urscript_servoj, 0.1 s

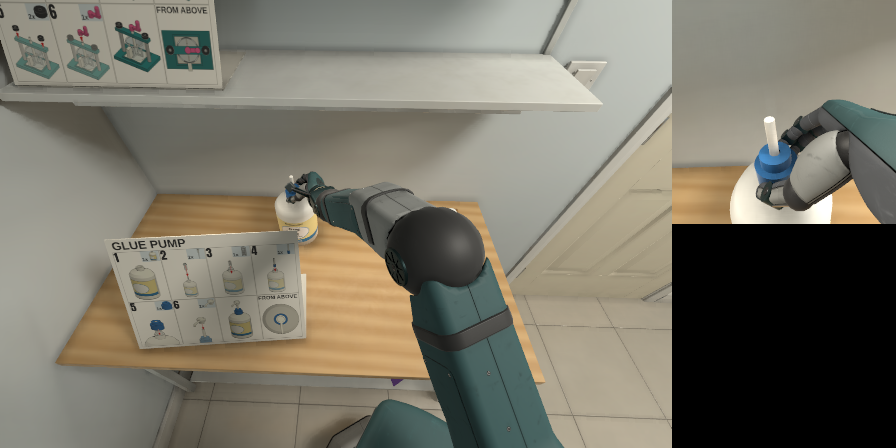R joints -57 47 85 -12 58, 446 658 186, -14 72 -68, 97 25 7, 41, tips 16 18 125, 21 74 126, 4 73 125. Torso joints 581. Base. Head 34 50. Camera 4 217 779, 53 36 -77, 56 -83 0
servoj([-0.9922, 0.8190, 1.4841, -0.2059, 1.0039])
rq_move(147)
set_thumb([0.016, 0.018, 0.125])
set_index([0.021, 0.074, 0.126])
set_middle([0.004, 0.073, 0.125])
set_torso([0.581])
set_base([0.000, 0.000, 0.0000])
set_head([0.5926, 0.8753])

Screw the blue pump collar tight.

servoj([-0.9922, 0.8170, 1.4430, -0.1126, 0.9280])
rq_move(150)
set_index([0.021, 0.075, 0.126])
set_middle([0.004, 0.074, 0.125])
set_base([0.000, 0.000, -0.0002])
set_head([0.5899, 0.8728])
